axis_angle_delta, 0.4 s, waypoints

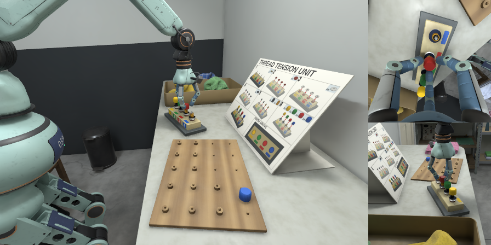R 549 -22 863, 0 0 -100, -96 29 0, 32, tips 0 -24 147, 21 12 147, -21 12 147. Camera 237 -686 1118, 37 83 -43, 90 -43 -5

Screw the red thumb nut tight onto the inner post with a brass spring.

position: 0.0 0.0 0.0; rotation: -0.13 0.16 0.98 0.2; gripper: 2.2; thumb: 0.0 0.5 0.0; index: -0.5 -0.3 0.0; middle: 0.5 -0.2 0.0
